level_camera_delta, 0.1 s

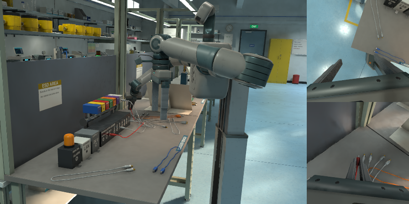R -174 521 2210, -21 82 54, 93 0 36, 13. L 31 256 1035, 0 100 0, -22 0 97, 128. Base. Camera 1405, 1 21 98, 100 -4 0

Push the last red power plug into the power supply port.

R500496500500500500488 L499500500500500500500 B500500500
